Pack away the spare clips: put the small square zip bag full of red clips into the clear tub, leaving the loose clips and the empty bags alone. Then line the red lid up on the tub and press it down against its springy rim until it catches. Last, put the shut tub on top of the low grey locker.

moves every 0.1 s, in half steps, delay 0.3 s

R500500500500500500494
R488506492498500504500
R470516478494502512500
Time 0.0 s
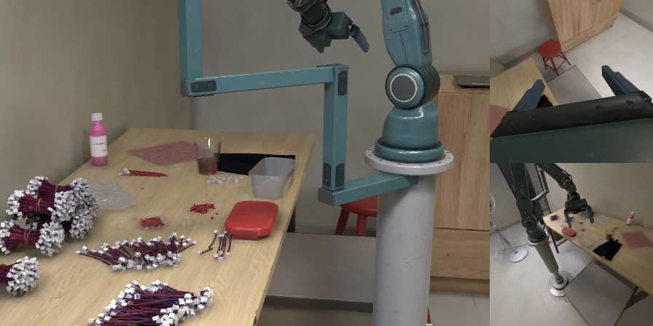C516 R558566718550558564582491443110

R448530460491504520500
R429540446485506527500
R415548435482506532500
R411550433482506532500
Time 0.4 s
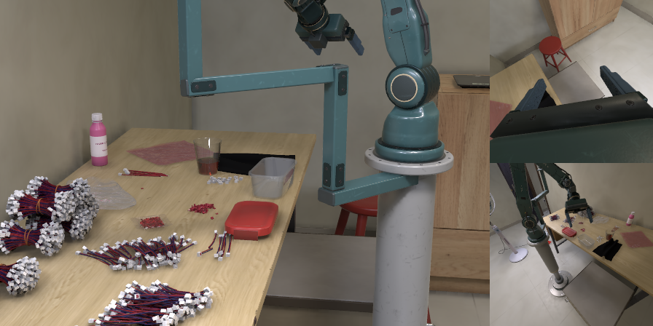C516 R553568714547564561582495443104

R410550428480508533500
R407552428480510533500
R407550428479510535500
R409550430478508533500
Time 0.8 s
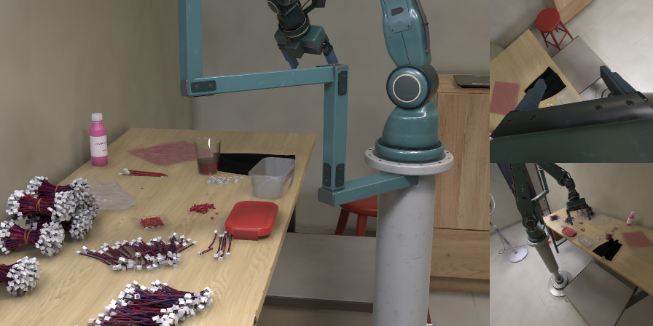C516 R535578701534579551579506439104

R409548430478508533500
R406548429478510533500
R407548428476512531500
R407548428476510531500
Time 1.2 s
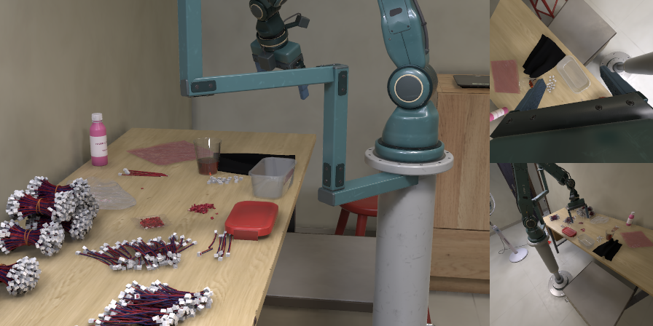C516 R517588687517591537572514433104

R406546429476510531500
R406544429475510530500
R404546428475512530500
R407544428475512530500
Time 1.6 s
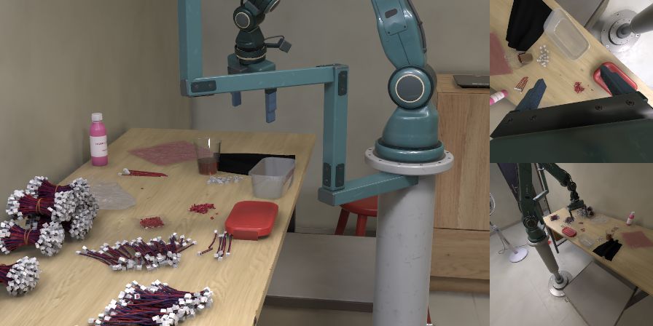C516 R498598673499597522564518425104

R407546428472510530500
R408548432471510528500
R411554436471510528500
R414560440471512528500
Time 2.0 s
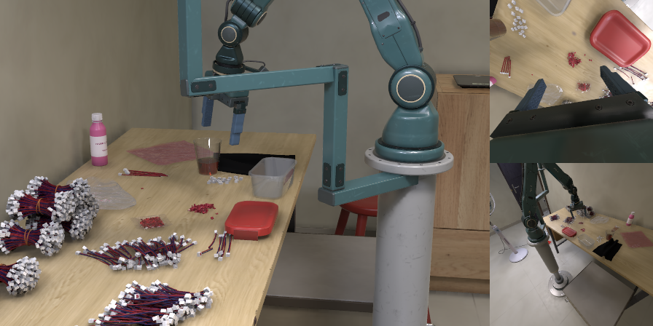C516 R479607658481598506554516417104

R421568445471512528500
R428572455473510527500
R443568466475508523500
R460556478481506518500
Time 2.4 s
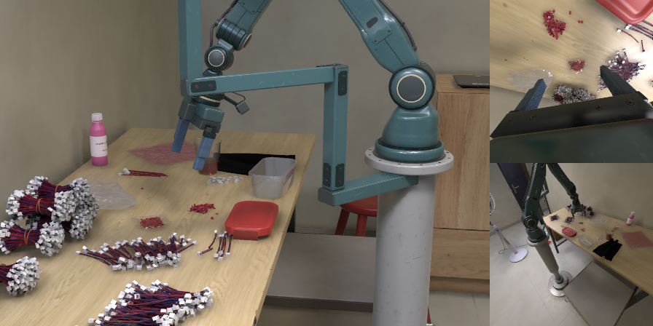C516 R462618646463592490545508411104

R474538490487504513500
R486524496493502508500
R494512499495502504500
hold
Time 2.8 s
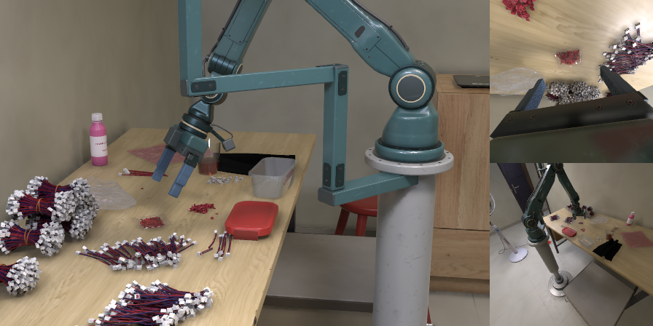C516 R453630641451585479541501409104

hold
R500500500
hold
hold
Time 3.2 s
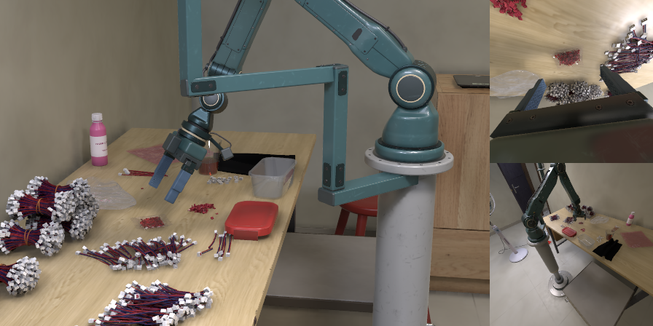C516 R452631641450584478540500408104

R492518496
R483536495
R477554493
R477558493
R479554493
R486542496
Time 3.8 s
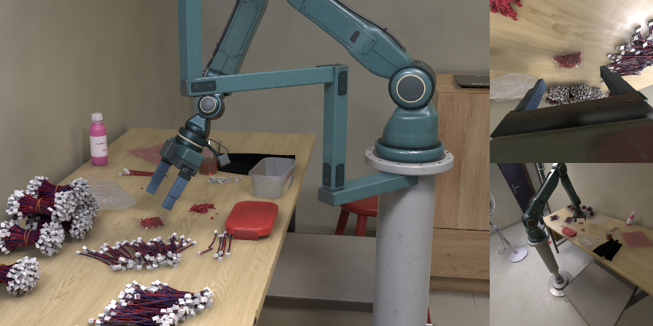C516 R450637640450584478540500408104

R493526498
R499514498
hold
hold
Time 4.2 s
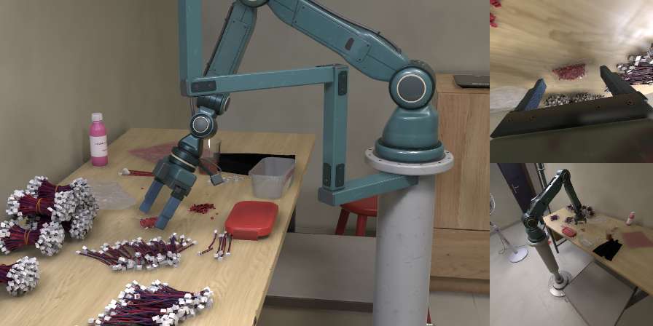C516 R447646639450584478540500408104

hold
R500502500500500500460
R500502500500500500460
R500502500500500500460
hold
R500502503500500500460
R502502499502500499490
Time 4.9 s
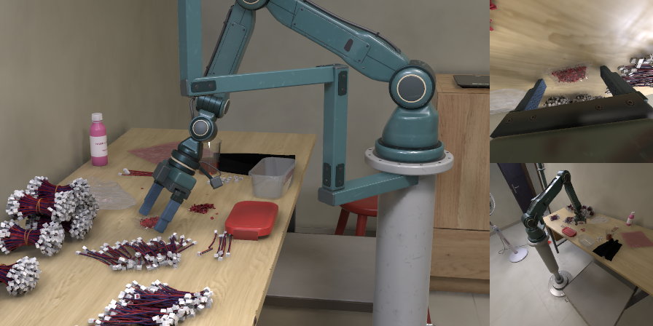C516 R447647639450584478540500408096

R502502499502500499490
R502502499500500500490
hold
R500502503500500500490
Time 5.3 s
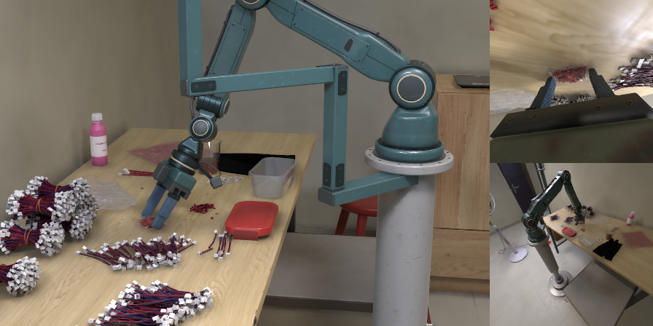C516 R447647639450584479540500408064

R500502503500500500490
R498502501500500500490
R500502500500500500490
R500502500502500499490
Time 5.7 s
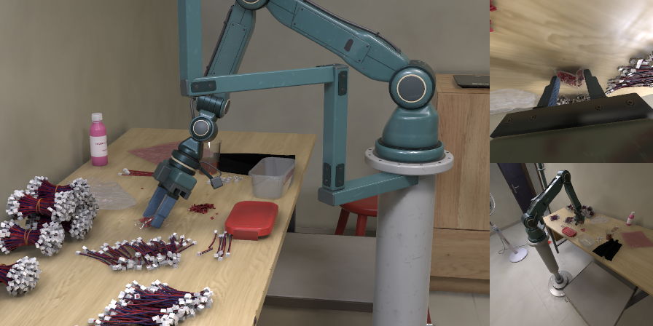C516 R447647639450584478540500408044

R500502500500500500490
R498502501500500500493
hold
hold
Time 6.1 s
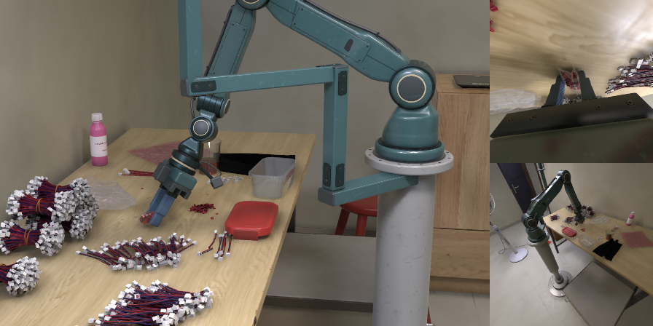C516 R447647639450584478540500408025

R499494498
R499482498
R500460500
R505438503
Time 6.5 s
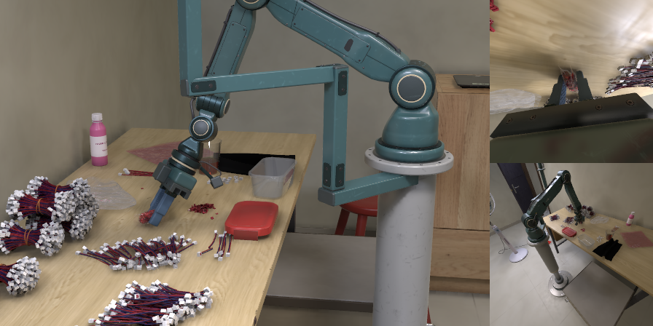C516 R447647639450584478540500408021

R505440503500500500497
R504468502500500500509
hold
R500500500
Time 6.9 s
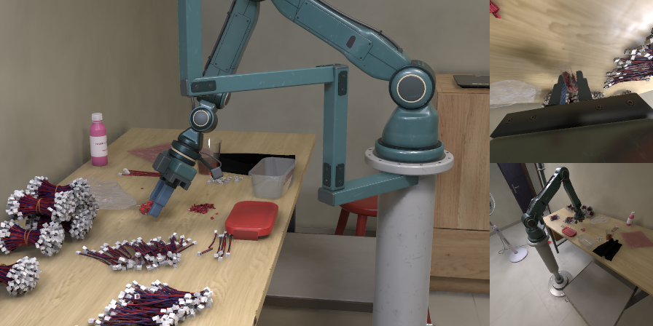C516 R447638639450584478540500408020

hold
hold
R500500500500500500490
hold
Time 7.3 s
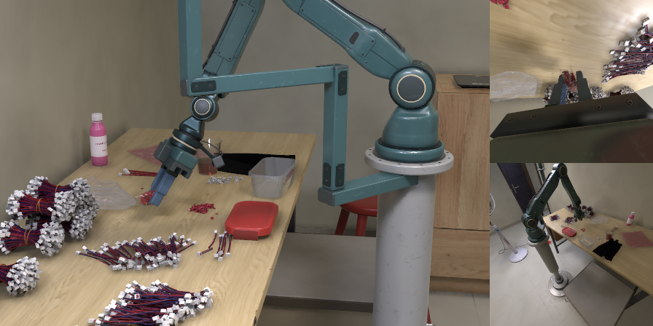C516 R448636639450584478540500408020

hold
R500500500500500500509
hold
hold
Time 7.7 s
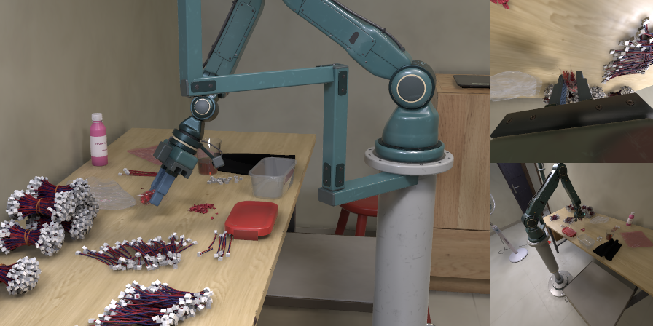C516 R448636639450584478540500408019

hold
hold
hold
hold
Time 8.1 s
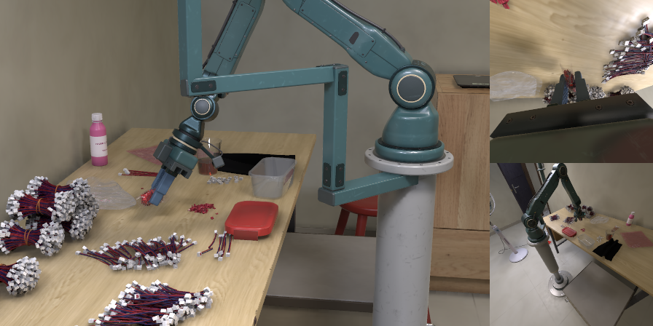C516 R448636639450584478540500408019

hold
hold
hold
hold
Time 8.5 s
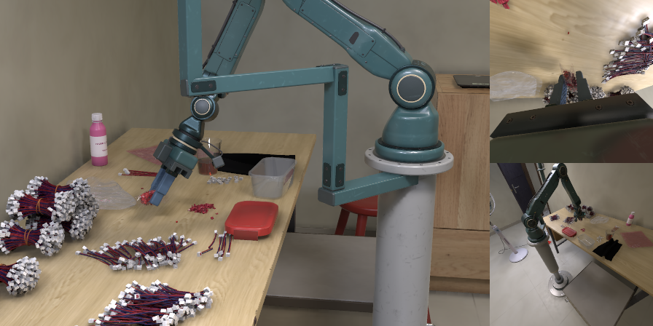C516 R448636639450584478540500408019

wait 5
R511482511509496495500
R518472516515492493500
R513478510
hold
hold
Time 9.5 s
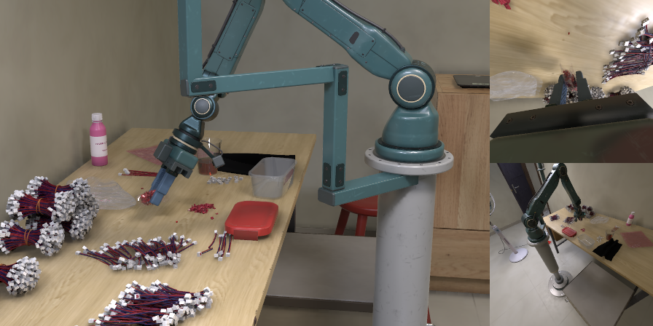C516 R449633641452585481541503409019

R500500500
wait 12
R510488510508496497500
R522476518515492493500
R536464530521486488500
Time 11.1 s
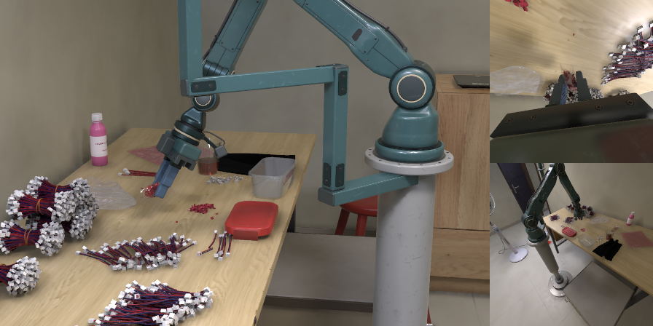C516 R450632641453586482543505410019

R548462538526482485500
R558464548529480482500
R563470550531480481500
R565478553531480481500
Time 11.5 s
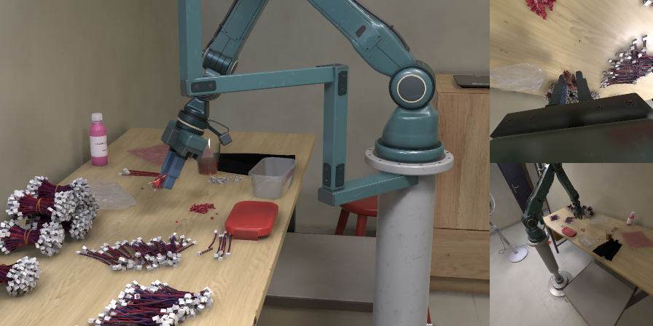C516 R457626647461591490551513415019

R566484555529480479500
R567492556528480478500
R567494556528480478500
R572498558527478476500
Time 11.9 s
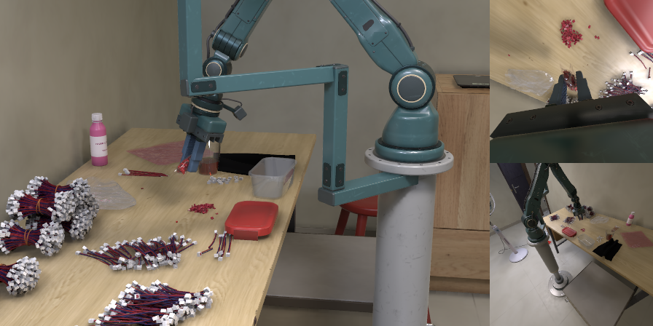C516 R470621657474596505565522427019

R573500560526478475500
R573500560525480473500
R573498560523480474500
R572498558523480474500
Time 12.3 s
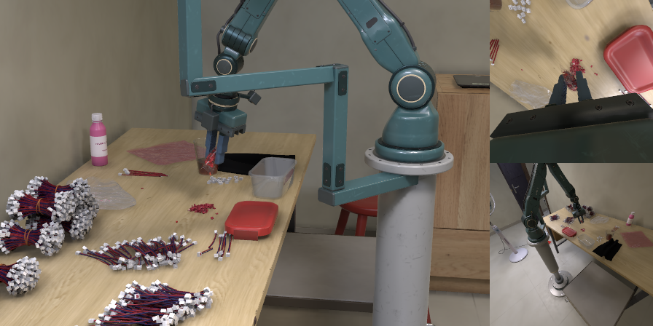C516 R484620668488597520579522442019

R574498558523480471500
R572498558522480470500
R567498556519482472500
R557498547515484478500
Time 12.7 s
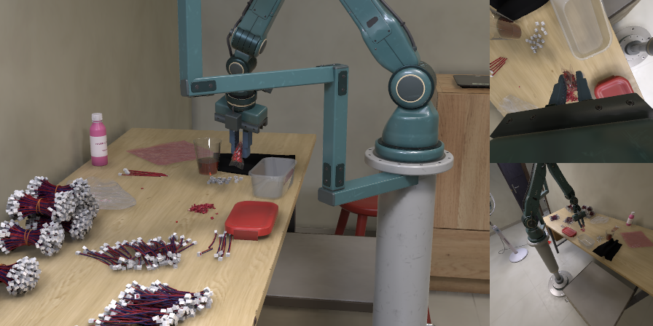C516 R499620680502594535589514457019

R544498534514488482500
R527498522510492487500
R516500513
R508500507502498496500
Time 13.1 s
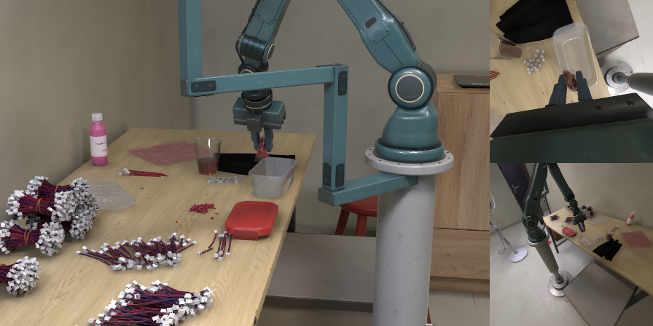C516 R511619690512588545595503469019

hold
hold
hold
hold
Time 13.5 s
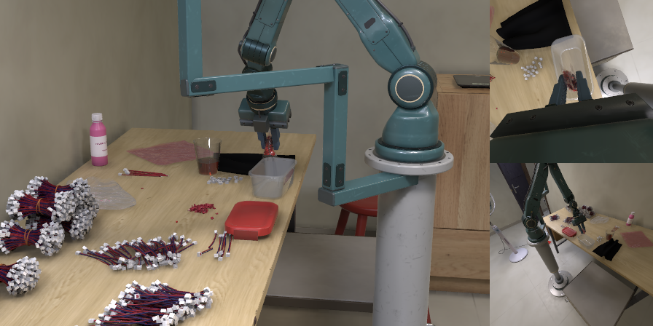C516 R513619691515586548596500471019

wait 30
R502518509
R504538515
R506558523
R506568523
R506572523
R506568521
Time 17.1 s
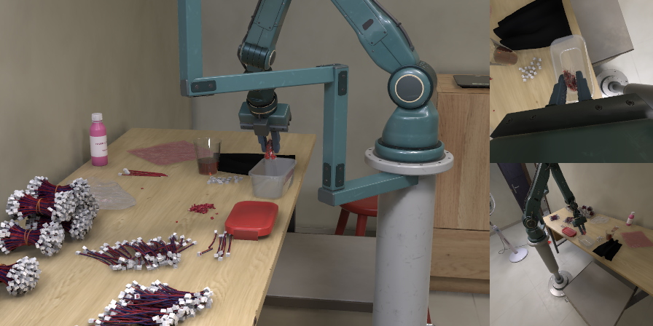C516 R514624693515587548596500470019

R505558516
R503544510500500500516
R501528504
R500514503
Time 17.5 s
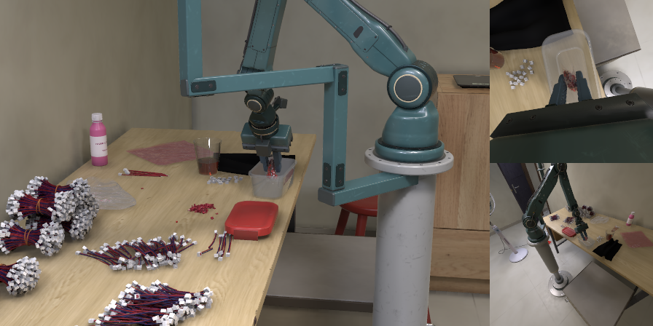C516 R515638698515586548596500470019

hold
hold
hold
hold
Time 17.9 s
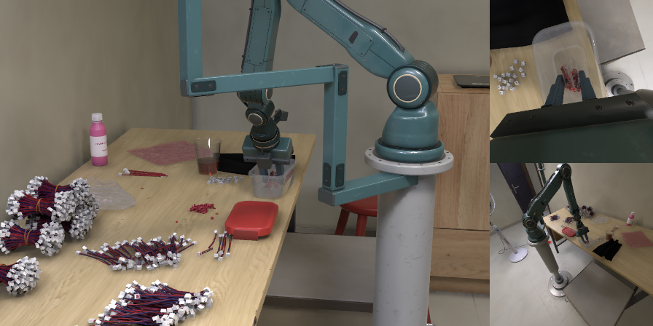C516 R515643699515586548595500470035

hold
hold
hold
R498478494
R497454490
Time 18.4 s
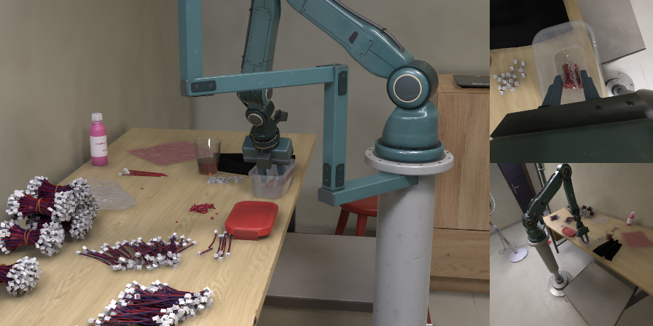C516 R515643699515586548596500470035

R495424481498498501500
R493412472496498501509
R487420449491496502500
R483444424488494502500
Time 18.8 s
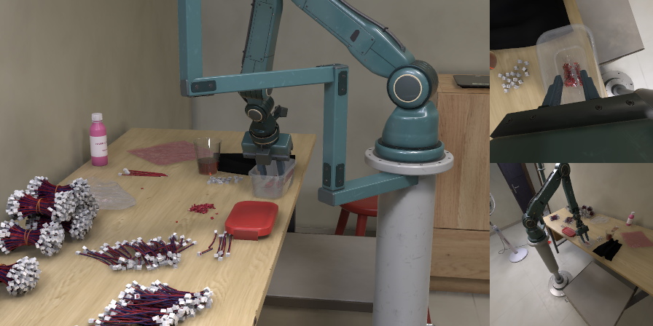C516 R515637698515587548596500470035

R480472404488494502500
R478494392487494503540
R477504388487494503540
R477506388487494503540
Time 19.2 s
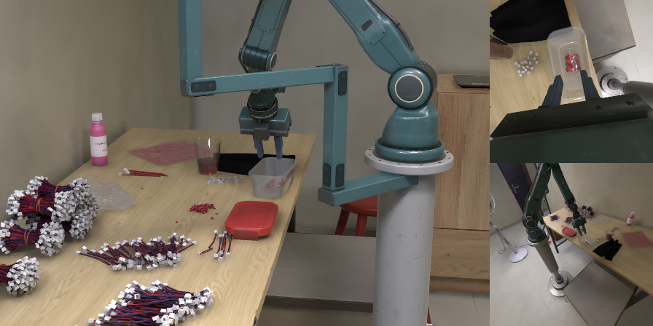C516 R512623686512589543597500474044

R477510388487494503526
R477514388487494503500
R478520392487494503500
R479524402487494503500
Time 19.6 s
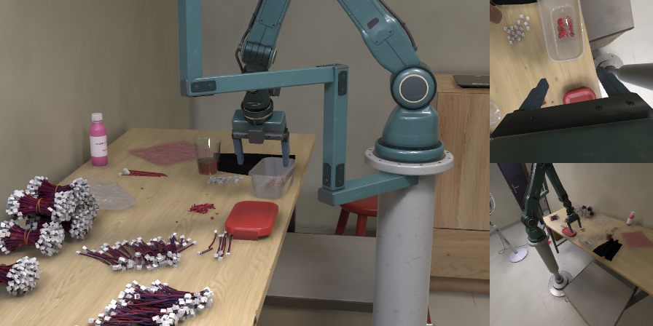C516 R507623663509593536598500478110

R485524423490496503500
R491520446493496501500
R494514469496498501500
R495508484
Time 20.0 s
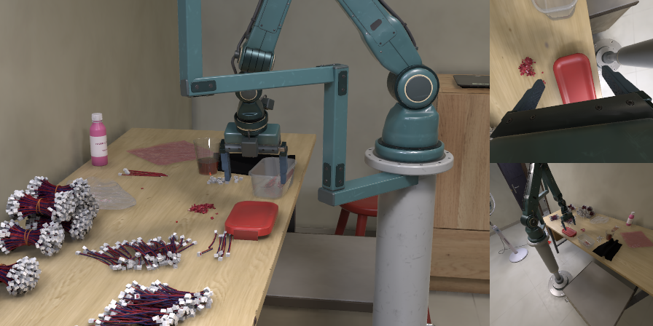C516 R503627643505596528598500482110

R497504492498500501500
hold
hold
hold
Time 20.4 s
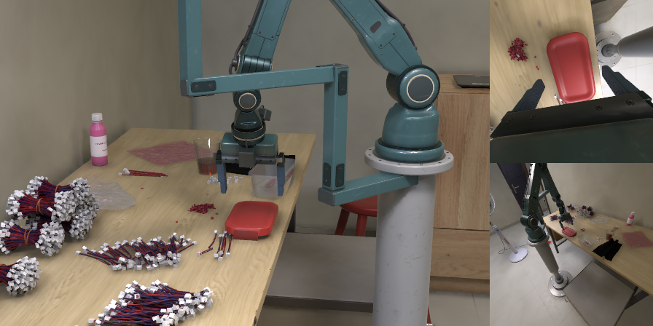C516 R501630637505596526599500483110

hold
R501522502
R500544503
R501558504
R499558506
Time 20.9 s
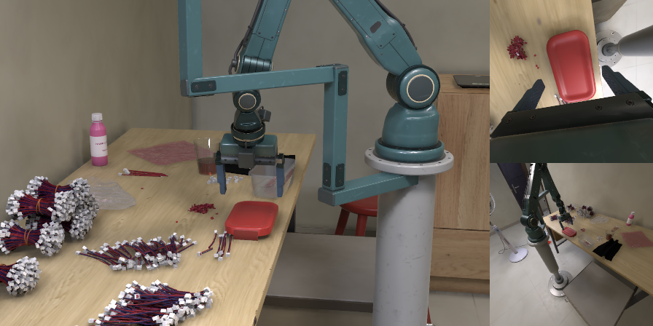C516 R501630636504597526599500483110

R501554507
R501546507500500500460
R501530504500500500460
R500514500500500500460
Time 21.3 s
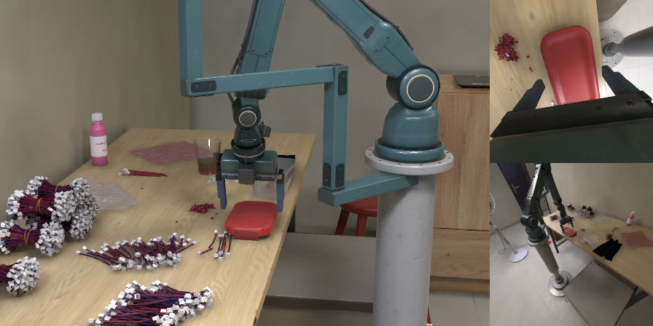C516 R501641637504597526599500483110

hold
hold
hold
hold
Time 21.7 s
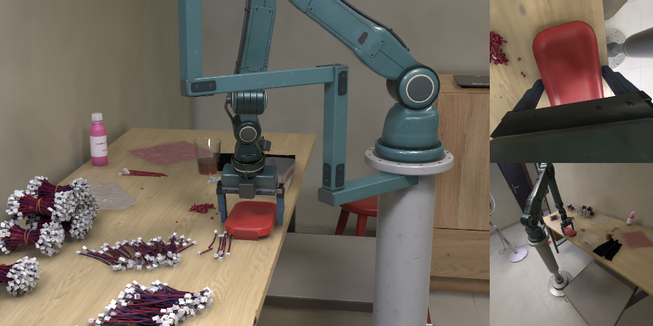C516 R501647638505597526599500483110

R500500500500500500460
R500500500500500500490
R500500500500500500490
R500500500500500500490
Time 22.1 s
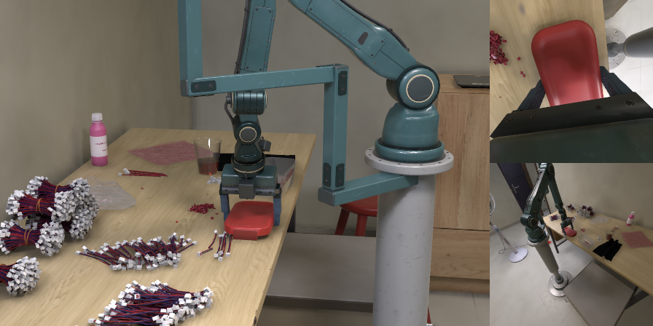C516 R501647638505597526599500483097

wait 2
R501474502503500500500
R500446503504502499500
R501414507509504498500
R504400518512506496500
R512406547515508496500
R518430580515508496500
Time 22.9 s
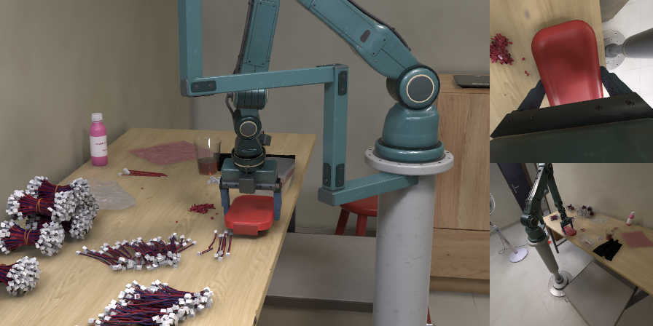C516 R501640638505596528598500482097

R523464607515508496500
R523488617513506497500
R524498621513504497500
R526500620513504497500
